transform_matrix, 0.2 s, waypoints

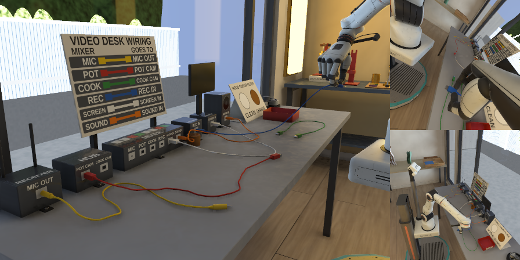R 402 -253 191, -1 1 -100, 11 99 1, 2, tips 24 49 154, 26 82 156, 9 64 89, -14 60 80, -31 60 72. Base. Camera -126 1208 372, 65 -72 -25, -74 -67 0
matrix: -0.994 0.105 -0.010 0.402 0.105 0.994 0.007 -0.253 0.010 0.006 -1.000 0.191; gripper: 0.002; thumb: 0.024 0.049 0.154; index: 0.026 0.082 0.156; middle: 0.009 0.064 0.089; ring: -0.014 0.060 0.080; little: -0.031 0.060 0.072
base: 0.000 0.000 0.000

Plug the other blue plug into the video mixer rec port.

matrix: -0.967 0.252 -0.025 0.416 0.252 0.968 0.018 -0.233 0.029 0.011 -1.000 0.217; gripper: 0.000; thumb: 0.026 0.067 0.145; index: 0.029 0.064 0.146; middle: 0.009 0.063 0.090; ring: -0.015 0.060 0.080
